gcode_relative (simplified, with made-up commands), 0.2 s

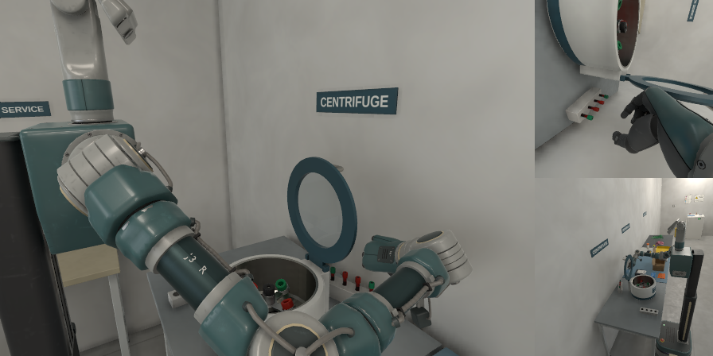R 597 -226 218, 69 41 -60, -52 86 0, 15, tips 15 26 124, 15 68 126, 6 43 74, -10 41 66, -22 39 60. Base. Camera 59 -653 605, 46 85 -25, 87 -48 -3

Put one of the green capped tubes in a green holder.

G91 G1 X31.3 Y35.2 Z-27.1 A0.6 B-1.0 C0.1 S15.3
